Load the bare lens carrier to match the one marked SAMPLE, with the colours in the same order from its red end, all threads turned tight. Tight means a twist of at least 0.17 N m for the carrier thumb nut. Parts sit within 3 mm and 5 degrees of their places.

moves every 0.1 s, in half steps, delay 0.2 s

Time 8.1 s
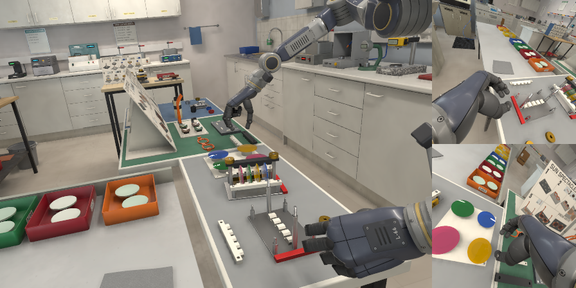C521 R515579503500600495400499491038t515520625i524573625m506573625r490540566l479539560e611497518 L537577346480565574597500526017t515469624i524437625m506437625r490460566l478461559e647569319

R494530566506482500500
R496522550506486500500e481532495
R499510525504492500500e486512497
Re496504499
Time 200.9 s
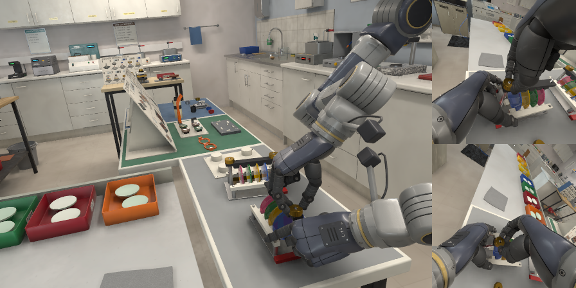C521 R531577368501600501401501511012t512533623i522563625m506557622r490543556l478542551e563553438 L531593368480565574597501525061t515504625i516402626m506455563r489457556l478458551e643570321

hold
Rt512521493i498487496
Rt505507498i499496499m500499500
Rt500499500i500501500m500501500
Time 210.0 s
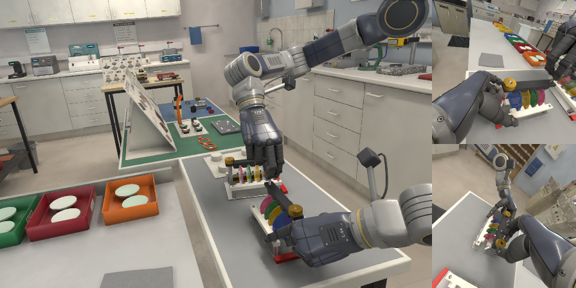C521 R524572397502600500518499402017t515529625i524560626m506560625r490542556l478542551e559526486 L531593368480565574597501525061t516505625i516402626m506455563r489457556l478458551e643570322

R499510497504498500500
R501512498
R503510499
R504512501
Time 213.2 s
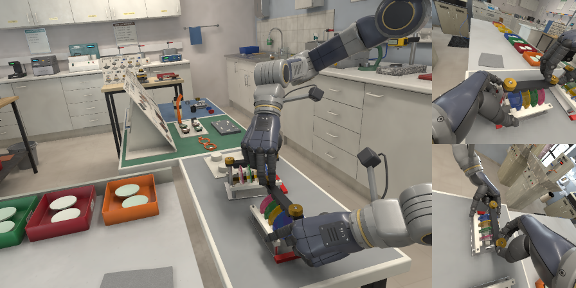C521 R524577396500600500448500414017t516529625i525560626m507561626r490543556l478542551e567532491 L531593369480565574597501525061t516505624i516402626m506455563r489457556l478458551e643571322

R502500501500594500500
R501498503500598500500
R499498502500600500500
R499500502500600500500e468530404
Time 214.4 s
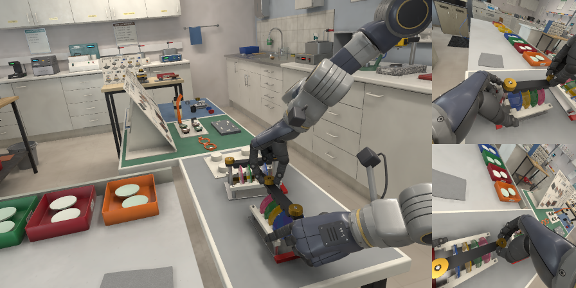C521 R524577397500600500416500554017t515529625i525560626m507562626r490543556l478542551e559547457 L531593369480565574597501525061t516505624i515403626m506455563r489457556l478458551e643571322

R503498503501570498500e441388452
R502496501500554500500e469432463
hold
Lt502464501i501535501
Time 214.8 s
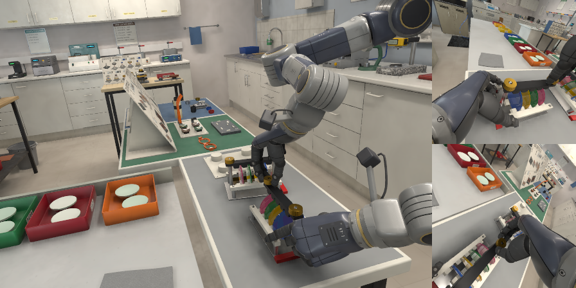C521 R524577397500600500449500586017t516529625i524560626m506561625r490543556l478542551e542520450 L531593369480564574597501525062t516506624i516403626m506455563r489457556l478458551e643571322

hold
R502498501500500500500t501514496i498490497m500495498
Rt500506499i499495499m500498499e498494499
R504498501500498500500t500499500i500501500m500501500e496484500
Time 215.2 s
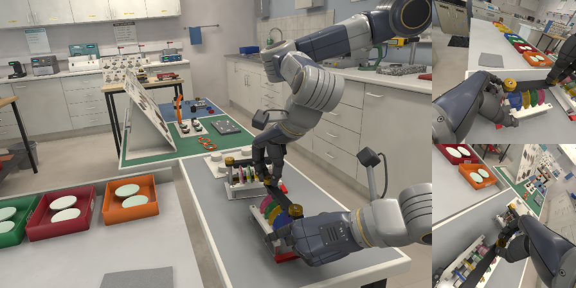C521 R524577397500600500450500587017t517529625i524560626m506560625r490543556l478542551e542520450 L531593369480565574597501525061t516505625i516402626m506455563r489457556l478458551e643571322

R502500501500468500500t500498500i500501500m500502500e495474519
R502500501500426500500t500497500i500503500m500503500
R502498501500402500500t500496500i500503500m500504500e502456567
R502498501500396500500i500503499
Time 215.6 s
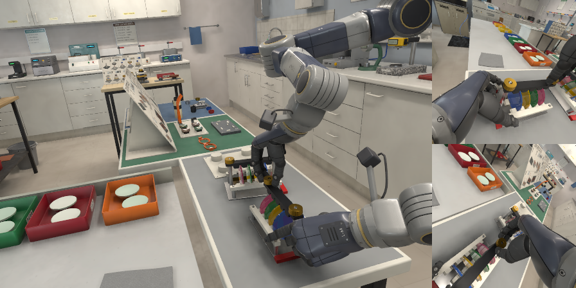C521 R524577397500600500428500570022t517526625i524563626m506563625r490543556l478542551e542515454 L531593369480564574597501526061t516505625i516402626m506455563r489457556l478458551e643571322

R500500500500398500500t500500499i500503499m500502500r500499502l500499501e518450588
R500500500498398499500t499502500m500501500r500499504l500499503
R502498501498396499500r500498507l500498506e538448591
R502498501497396501500t499502500l501499505e540438575
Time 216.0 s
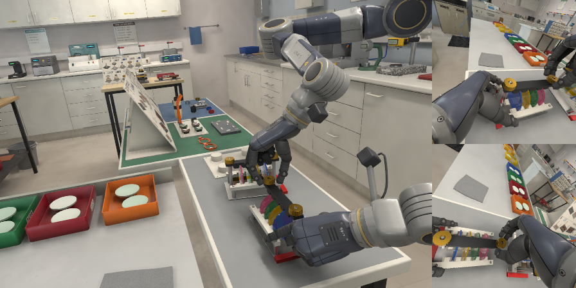C521 R524577397501600501400501497027t516525624i524566625m506566625r490542557l478541552e545504473 L531593369480564574597501526061t516505625i516402626m506455563r489457556l478458551e643571322

R503498499497404501500l500500502
R503498499498414499500r500500502l500500502e518418515
R500498500498424499500r500500502
R496496499497452501500r500500502
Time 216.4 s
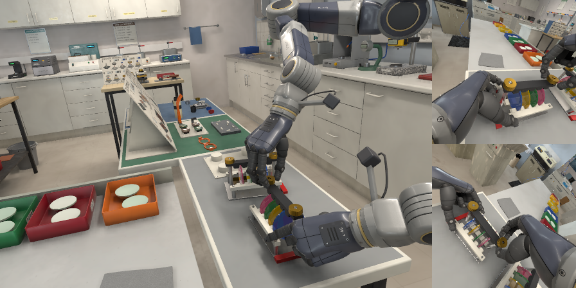C521 R525577397500600501423501436025t516527625i524567625m506567625r490540563l478540556e551494484 L531593369480565574597501526061t516505625i516402626m506455563r489457556l478458551e643571322

R494496498497484501500i500499500r500500502l501500502
hold
hold
Lt502465500
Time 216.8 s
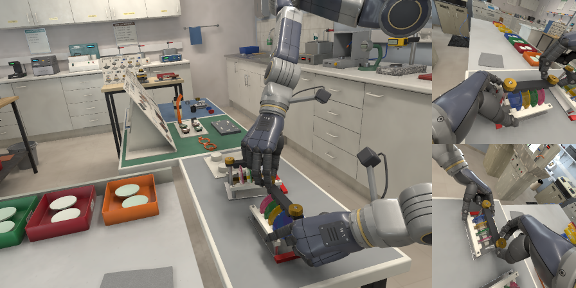C521 R524577396500600500445500416025t515526625i524567625m506567625r490540565l479539559e551478480 L531593369480564574597501526061t516505625i516402626m506455563r489457556l478458551e643571322

Re503522516
Re507550533
Re510560536
Re513562535
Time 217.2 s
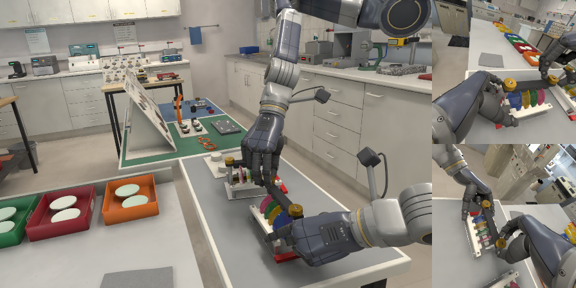C521 R524577396500600500445500417025t515526625i524566625m506567625r490540566l479540559e552483483 L531593369480565574597501526061t516505625i516402626m506455563r489457556l478458551e643571322

Re514564531
Re516570525
Re519576522
Re516560515
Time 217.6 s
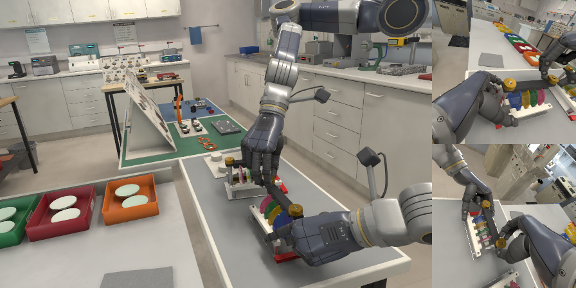C521 R524577396500600500445500417025t515526625i524566625m506567625r490540566l479540559e555498490 L531593369480565574597501526061t516505625i516402626m506455563r489457556l478458551e643570322

R500498500e509534505
R502498501500482500500e502504501
R502498501500458500500
R500500500500446500500
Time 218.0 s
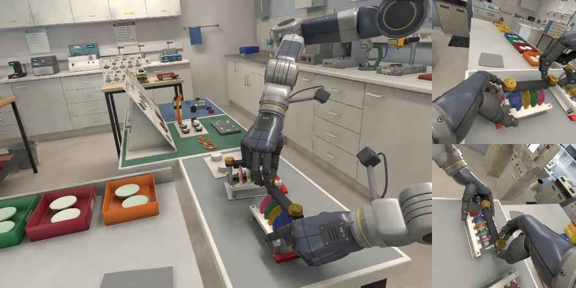C521 R524576397500600500450500414025t515526625i524566625m506567625r490540566l479540559e558506492 L531593369480565574597501526061t516505624i516402626m506455563r489457556l478458551e643571322

R501500498500440500500
R503498499500432500500e491534484
R503498499499426502500
R503498499499420502500e475530459
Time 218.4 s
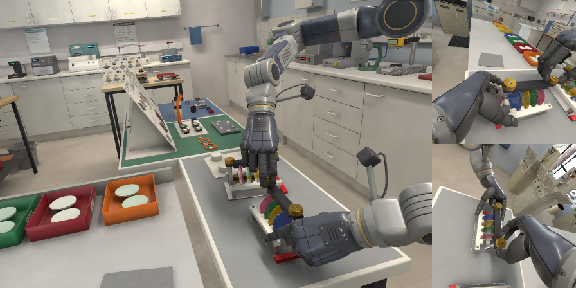C521 R524577397501600500486500401025t515526625i524566625m506567625r490540566l479540559e557507491 L531593369480565574597501526061t516505624i516402626m506455563r489457556l478458551e643571322

R503500499500408500500
R503500499500398500500e453506420
R503500499500396500500
R502500501499396502500e453488399
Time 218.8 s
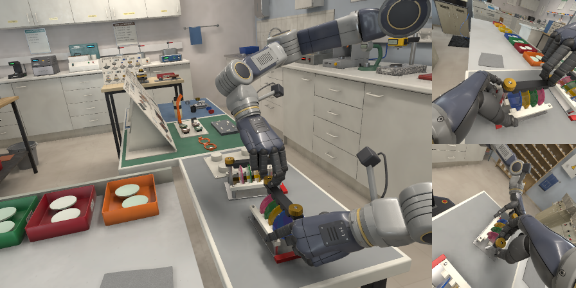C521 R524576396500600500558499419025t515526625i524566625m506567625r490540566l479540559e549514477 L531593369480565574597501526061t516505624i516402626m506455563r489457556l478458551e643571322

R504500501501394503500
R502498501502410501500
R500498500502454501500t499501500
hold
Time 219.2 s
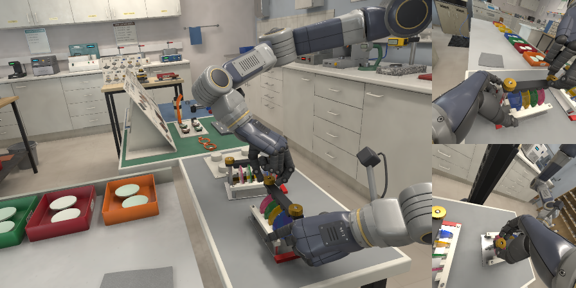C521 R524576396501600499598499481026t516526625i524566625m506567625r490540566l479540559e541512457 L531593369480565574597501526061t516505624i516402626m506455563r489457556l478458551e643571322

R500500504502498501500 Lt501465501
hold
hold
R502500501t500506500i500496500m500495500
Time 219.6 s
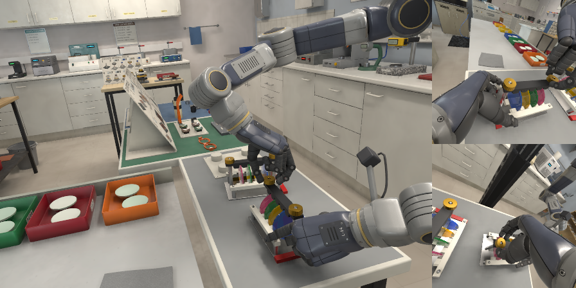C521 R524576396501600499599499487025t515527625i524566625m506567625r490540566l479540559e541511456 L531593369480564574597501526061t515505625i516402626m506455563r489457556l478458551e643571322

hold
R504500501499502502500t500501500i500496500m500495500
R504500501499508502500t501505499i500499500m500499500e501494509
R502500501500544500500t502512497i499497499m500497498r500500498l500500499e509504538
R500502500500584500500t502518494i499495498m500495497r500500497l500500497e520512572
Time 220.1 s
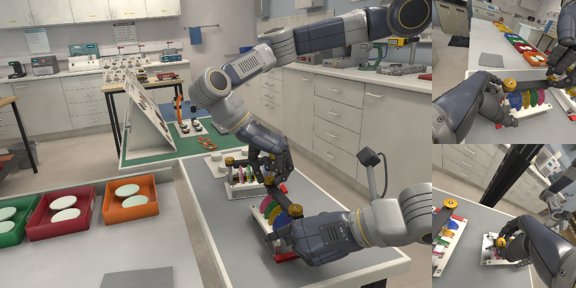C521 R524576396500600499599500486020t514528625i524563625m506562626r490540566l479540559e541511456 L531593369480564574597501526062t515505625i516402626m506455563r489457556l478458551e643571322

R504500501501600498500t503518494i499494498
R504498501501602498500t503517495i499492498m500494498r500500497e542514593
R504498501498602499500t505517495r500500497l501501498
R503498499498602499500l501501498e548496582
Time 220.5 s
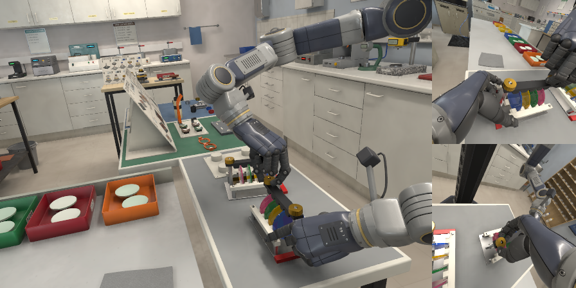C521 R524577396500600501572500431017t513530624i524563625m506561624r490540563l479540557e548513475 L531593369480564574597501526062t515505625i516402626m506455563r489457556l478458551e643571322

R503498499498594499500r500500497l501501498
R503498499500584500500l500500498e522456543
R503500499500576500500r500501497l500500498e508432524
R503500499499564502500
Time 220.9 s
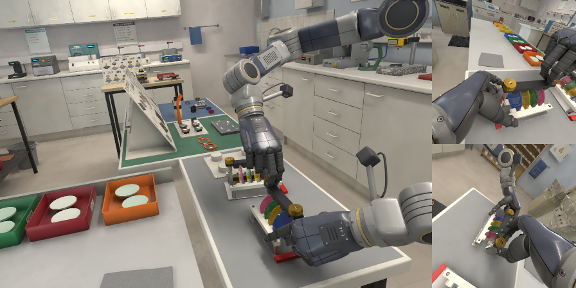C521 R524577397501600500507500400016t513531624i524563625m506561625r490540560l479541554e556509489 L531593369480565574597501526062t515505625i516402626m506455563r489457556l478458551e643571322

R503498499499556502500t505517495l500501498e497450501
R505498498500554500500r499501498e501492503 Le496500494
R506500496500558500500e510550508
R504500495500564500500e519602507
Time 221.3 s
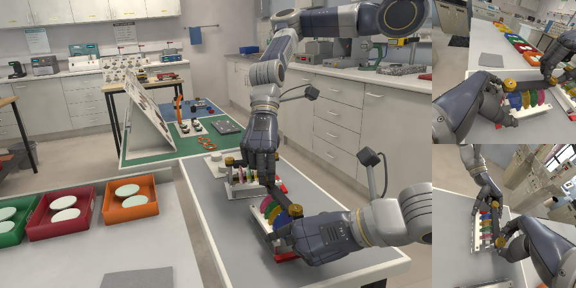C521 R524577397500600501460501408016t513530624i524563625m507561625r491541557l479541552e556499491 L531593369480564574597501526062t515505625i516402626m506455563r489457556l478458551e643571322

R503500497500570500500e516612491
R501500498500582500500
R501500496500594500500e480570441
R501498496501602503500
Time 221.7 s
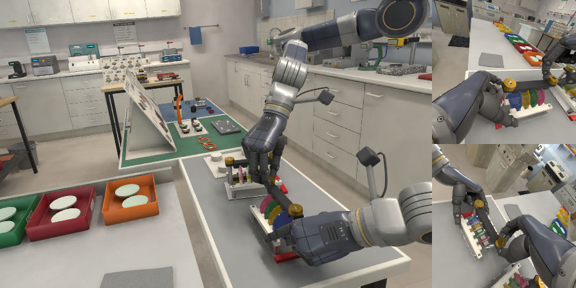C521 R524577397501600500420501440016t513530624i524563625m506561625r490542556l478542551e559520489 L531593369480565574597501526061t515505625i516402626m506455563r489457556l478458551e643570322

R501498498502602501500e458538403
R499500497502572501500t506517495i498492497m499495498r500501500
R499498497501530503500
R501498498
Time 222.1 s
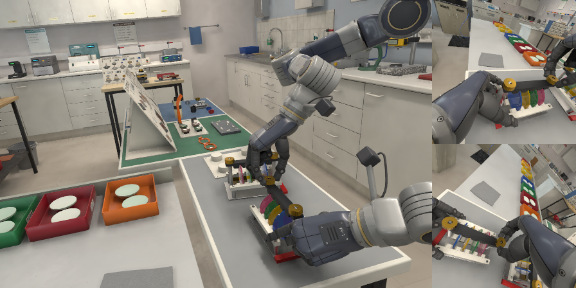C521 R524576397501600499400501502017t513530624i524563625m506561625r490542556l478542551e553528476 L531593369480565574597501526061t515505625i516402626m506455563r489457556l478458551e643571322

hold
Rt506515496i499492498m500496499
Rt502507498i500497499m500498499
R499498497502498501500t499500500i500501500m500501500
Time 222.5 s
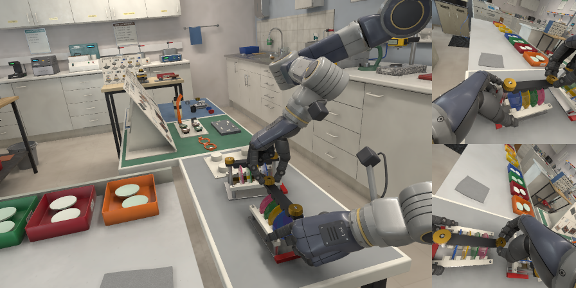C521 R524577397500600499401500515017t514530624i523563625m506561625r490543556l478542551e552529472 L531593369480565574597501526061t515505625i516402626m506455563r489457556l478458551e643571322

R499498497502468501500t500498500i500502500m500502500e505480527
R499500497500426500500t500497500i500503500m500503500
R501500498500404500500e531450587
R502498501500398500500i500501500
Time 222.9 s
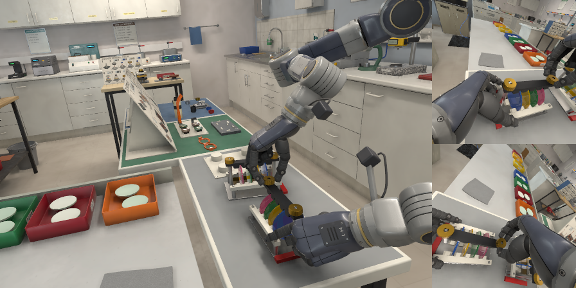C521 R524576396500600500400500497021t513527625i524564625m505563625r490543556l478542551e552527474 L531593369480564574597501526061t516505625i516402626m506455563r489457556l478458551e643570322

R502498501500408500500m500501500
R502498501498422499500t501500500m500502500r500499502l500499501e505426532
R502498501498430499500e493418512
R499498502497436501500t501500500r500498506l500498505
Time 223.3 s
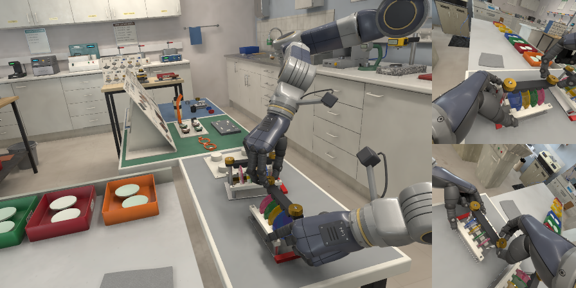C521 R524577396501600501432501427024t514526624i524566625m505565625r490542557l478541551e558511491 L531593369480565574597501526061t516505625i516402626m506455563r489457556l478458551e643571322

R497498501497440501500m501501500
R497498501499442502500i500501500
R501498498500440500500r500500502l501500502e501554492
R503498497500426500500r500500502e501586481
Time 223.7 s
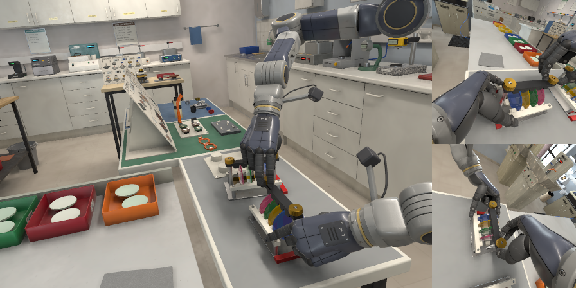C521 R524576397500600500472500404025t514526624i524566625m506566625r490540562l478539556e557504491 L531593369480565574597501526061t516505625i516402626m506455563r489457556l478458551e643570322

R503498499500414500500r500500502l501500502
R504500501500406500500r500500502l500500502
R503500499500400500500r500500502e452504424
R503500499500398500500l500500501
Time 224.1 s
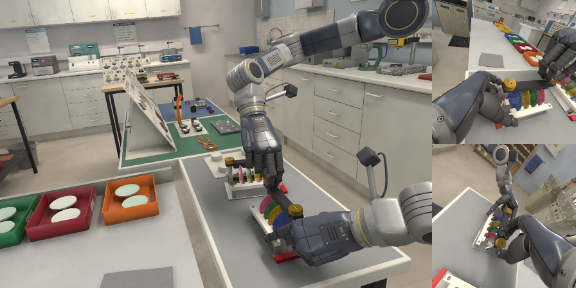C521 R524576397500600500534500406026t515526624i524567625m506566625r490540565l479539558e554517484 L531593369480565574597501526061t516505625i516402626m506455563r489457556l478458551e643571322

R503498499499398502500e452482407
R504500501501396503500e457468405
R502500501501398503500t500501500
R500498500502432501500t500502500e479480430
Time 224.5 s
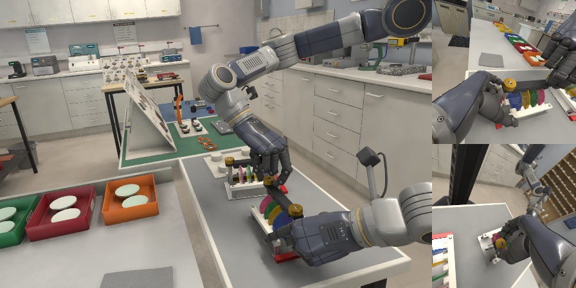C521 R524576396500600499586499449026t515526624i524567625m506566625r490540566l479539559e546516470 L531593369480565574597501526061t516505625i516402626m506455563r489457556l478458551e643570322

hold
R501500503502496501500
hold
Ri500498500m500498500
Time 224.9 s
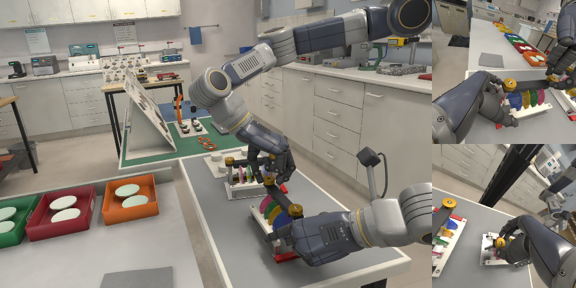C521 R524576396501600499599499487026t515526625i524567625m506566625r490540566l479539559e541511456 L531593369480564574597501526061t516505625i516402626m506455563r489457556l478458551e643570322

Ri500496500m500496500
R501500503i500496500m500496500
Ri500496500m500496500
R501500503500504500500t501504499i499500500m499500500
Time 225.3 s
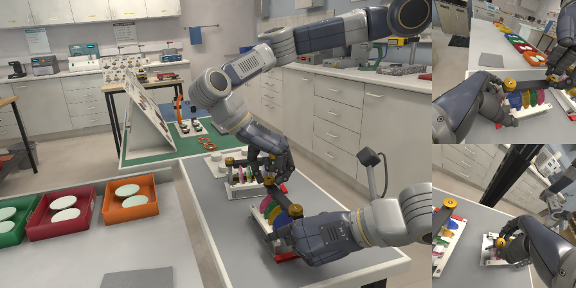C521 R524576396501600500599499487022t514526625i524564625m506563625r490540566l479539559e541511456 L531593369480564574597501526061t516505625i516402626m506455563r489457556l478458551e643570322

R502500501500536500500t501509498i499498499m500499499r500500498l500500499
R500500500500578500500t501510498m500498499r500500497l501500497e522514572
R501498503500598500500t502511498i500497499m500497499
R502498501500602500500t503511498i500496499m500497499r500500497l501501497e541514595
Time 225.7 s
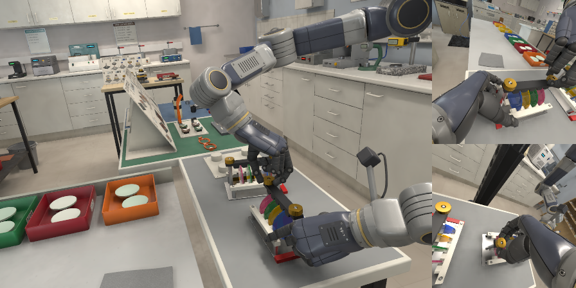C521 R524577396500600500591500458019t513529624i523563625m506562624r490540564l479539558e543513463 L531593369480564574597501526062t516505625i516402626m506455563r489457556l478458551e643571322

R502498501500604500500t504512497i499494498m500496498r500500497
R503498499500604500500t504513496m500495498l500500498e547496584
R503498499498596499500t504513496i499493498m500494498r500500497l500500498
R501498498497586501500l500500498e528468549
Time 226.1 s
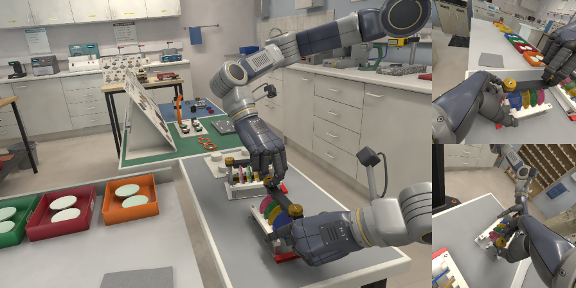C521 R524577397500600501535501406018t513530624i523563625m506562624r490540561l479540555e553514483 L531593369480565574597501526061t516505625i516402626m506455563r489457556l478458551e643571322

R501498498497578501500r500501497l500501498e512438530
R503498499500568500500i499494498m499496498l500501498
R503498499500560500500t503512497i499495499r500501498e500454506
R503498499498556499500t503509498i499496499m500498499r500501499l500501499e506502507
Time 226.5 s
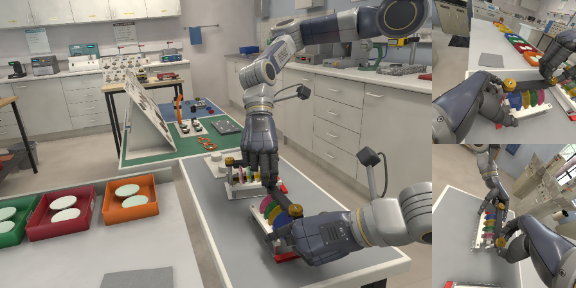C521 R524577397500600501476501403017t514530624i524563625m506561624r490541558l479541552e556503491 L531593369480565574597501526061t515505625i516402626m506455563r489457556l478458551e643571322

R503498497498560499500t503511497i499495499m500497499l500501499e515558510
R503500497500568500500t503512496i499494498m500496498r499501499e523606502
R501498498500574500500t504514496i499494498m500495498r499501499e516608485
R501498498500584500500
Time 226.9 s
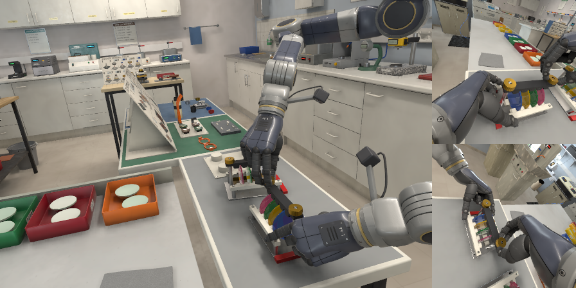C521 R524577397501600500435500424018t513530624i524563625m506562624r490542557l478542551e559513492 L531593369480565574597501526061t515505625i516402626m506455563r489457556l478458551e643570322

R501498498502596501500t504515496i499493498m500494498
R498498499502604501500r500501500e468558415
R500498500502602501500e457532405 Lt500464500
R502498501502568501500
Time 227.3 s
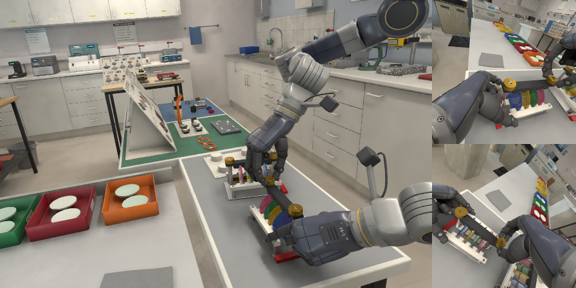C521 R523577397501600499401500484017t514529624i524562625m506561624r490542556l478542551e557529480 L531593369480565574597501526061t516505625i516402626m506455563r489457556l478458551e643570322

R501498498502528501500
R500498500
Rt506516496
Rt505514497i499494499m500495498
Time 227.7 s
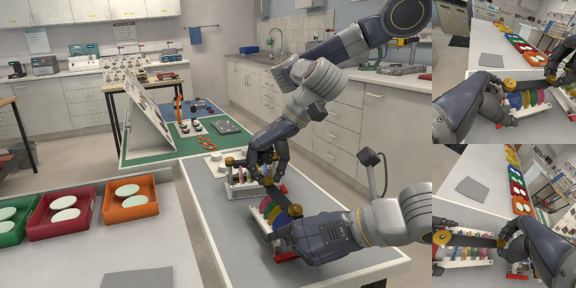C521 R523577397500600499401500515017t513529624i524562625m506561624r490543556l478542551e553532472 L531593369479565574597501526061t515504625i516402626m506455563r489457556l478458551e643571322

Rt502506499i499498499m500498499
R500498500501496498500t499499500i500501500m500501500
R501498498501464498500t499498500i500502500m500502500e508482535
R503498499500424500500i500502500m500502500e521460574
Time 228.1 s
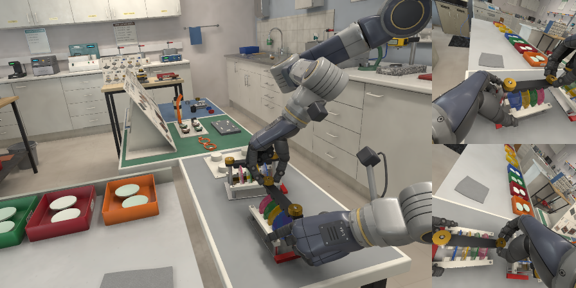C521 R523577397500600499401500514019t513528624i524563625m506562625r490543556l478542551e553531472 L531593369479564574597501526061t516504625i516402626m506455563r489457556l478458551e643571322

R504500501500402500500
R503500503500398500500e531442576
R502500501500408500500
R503500499498422499500e503428531
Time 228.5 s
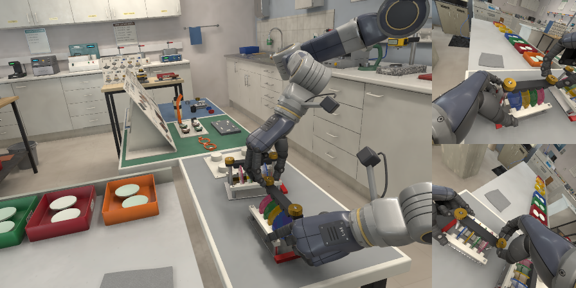C521 R524577396500600500414500449023t513527624i524565625m506564625r490543556l478542551e558521488 L531593369479564574597501526061t515504625i516402626m506455563r489457556l478458551e643571322

R503498499498430499500
R499498502498436499500
R499498502498440499500
R500498500500440500500
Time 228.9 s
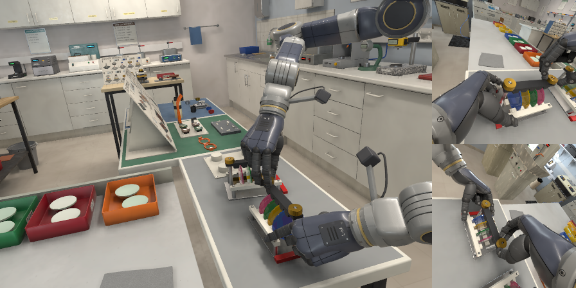C521 R524577397500600500454500411023t513527624i524565625m506564625r490543556l478542551e558507492 L531593369479564574597501526061t515504625i516402626m506455563r489457556l478458551e643571322

R503498499500434500500e499558485
R503498497500422500500m500501500e494574470
R504500500500412500500t501500500i500501500m500502500r500500503l500500503
R504500500500404500500e460518436
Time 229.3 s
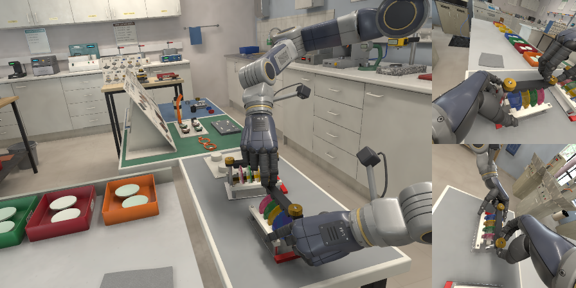C521 R524576396500600500504500400023t513527624i524565625m506564625r490543556l478542551e557516489 L531593369479565574597501526061t515504625i516402626m506455563r489457556l478458551e643571322

R503500499499400502500r500500503e450496423
R503500499499398502500t501500500r500497504l501498503
R502498501500396500500l501498503e452478405 L504502501
R502498501502396501500r500499503e453462397
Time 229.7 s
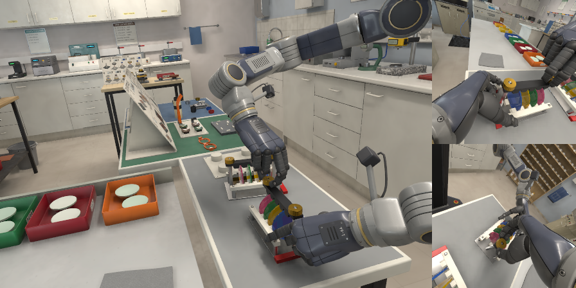C521 R524577397500600499571499430025t514526625i524566625m506566625r490542560l478541554e548518473 L531593369479565574597501526061t515504625i515402626m506455563r489457556l478458551e643571322

R502498501501406503500r500500501
R503498499502446501500t500502499
R502500501502482501500
Rt500503499
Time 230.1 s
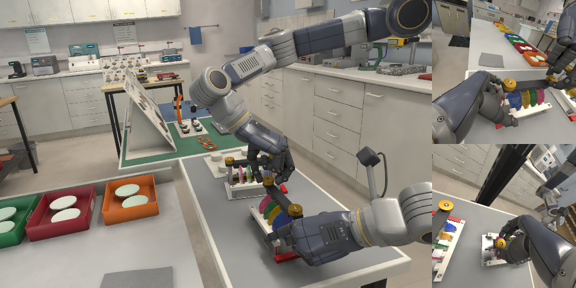C521 R524576396501600499599499484026t515525625i524566625m506566625r490541563l479540557e542513458 L531593369479564574597501526061t515504625i516402626m506455563r489457556l478458551e643571322

hold
Rt500501500i500496501m500496501r500500503l500499503
R500498500502502501500t501500500i500496500
R497498501i500495500m500496500
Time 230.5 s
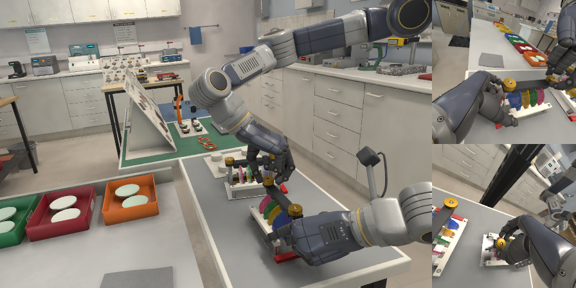C521 R524576396501600499599499487025t515526624i524565625m506565625r490540563l478540557e541512456 L531593369479564574597501526061t515504625i515402626m506455563r489457556l478458551e643571322

Rt500504499i500499499m500500499
R502500501499510502500t500510498i499496499m500497498r500500498l501500498
R502500501499548502500t501515497i499494498m500495498r500500497e510508542 Lt499465500i502536501
R500500500500586500500t501513497l501501497
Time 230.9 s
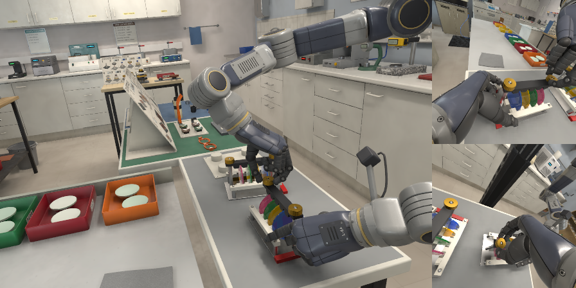C521 R524576396500600500599500483020t515528624i524562625m506562625r490540565l478539559e541513456 L531593369479564574597501526061t515504625i516402626m506455563r489457556l478458551e643571322

R500500500500600500500i499493498r500500497l501501497e534516590
R502500501498602499500t502512497m499494498r500500497
R502500501498602499500t502509498i499494498m499496498l500500498e546506588
R500498500500600500500t502511497m500495498r500500497l500500498
